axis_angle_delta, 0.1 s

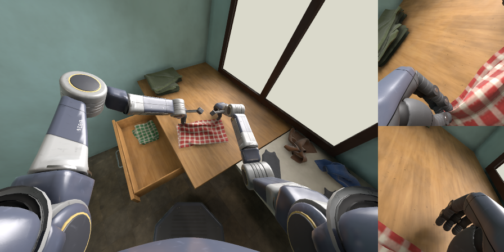R 691 -187 780, 17 3 -99, 97 17 17, 42, tips 15 19 124, 21 75 125, 4 75 125, -12 76 121, -27 78 110. L 595 35 820, -6 0 -100, -100 1 6, 0, tips 16 -40 124, 23 -50 125, 7 -51 125, -10 -43 56, -22 -42 51. Base. Head 0 52. Camera 109 0 1407, 61 0 -79, 0 -100 0

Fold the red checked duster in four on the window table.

right position: -0.1 0.0 -0.2; gripper: 4.2; thumb: 0.0 0.0 0.0; index: 0.0 0.0 -0.1; middle: 0.0 0.0 0.0; little: 0.0 0.0 0.0
left position: -0.9 0.5 0.6; rotation: 0.00 -0.17 0.98 2.5; thumb: 0.5 -3.7 -2.0; index: -0.6 1.8 -1.0; middle: -0.3 1.8 -1.2; ring: 0.0 0.0 0.0; little: 0.0 0.0 0.0
base: 0.0 0.0 0.0
